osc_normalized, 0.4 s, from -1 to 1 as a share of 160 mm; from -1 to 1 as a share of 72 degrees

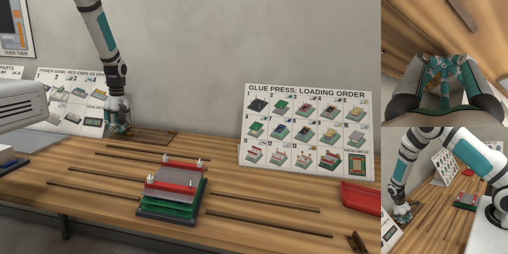R 594 -6 40, 0 1 -100, 21 98 1, 11, tips 0 -14 144, 12 -4 144, 7 10 143, -8 11 143, -13 -4 144. Base. Camera -199 -474 361, 93 19 -32, 21 -98 4

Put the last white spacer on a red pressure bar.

[-0.088, -0.096, 0.344, -0.003, 0.002, 0.000, 1.00, 0.000, 0.000, 0.000, 0.000, 0.000, 0.000, 0.000, 0.000, 0.000, 0.000, 0.000, 0.000, 0.000, 0.000, 0.000, 0.000, 0.000, 0.000]
